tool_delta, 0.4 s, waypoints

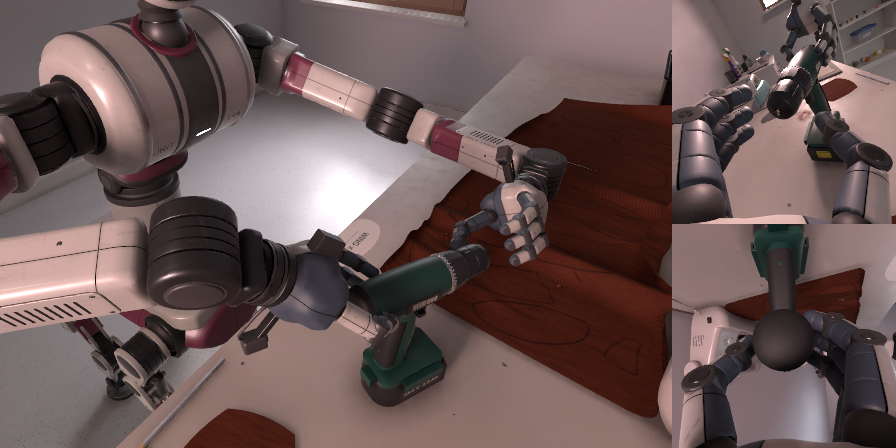R 45 386 360, 67 64 38, -50 0 87, 51, tips 0 -34 145, 23 26 146, 0 34 147, -23 29 146. L 210 390 476, -61 0 -79, -68 50 53, 63, tips 0 41 145, 23 -39 147, 0 -39 147, -23 -39 147. Camera 580, 1 60 80, 100 -1 0

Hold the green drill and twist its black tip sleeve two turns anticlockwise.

R500500500499501500485t500534487i500481494m500481496r500480494 L500500508500500501488t500493500i500503500m500503500r500503500
